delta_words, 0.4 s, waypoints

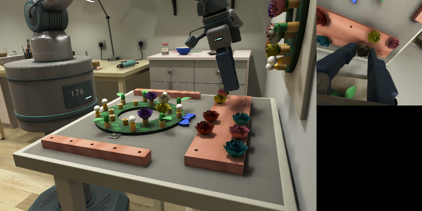R 183 143 607, 27 96 2, 29 -10 95, 33. Camera 1024, -2 31 95, 100 5 0

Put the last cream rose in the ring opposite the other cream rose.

R left 155 up 1 near 16 ccw 20 close 4
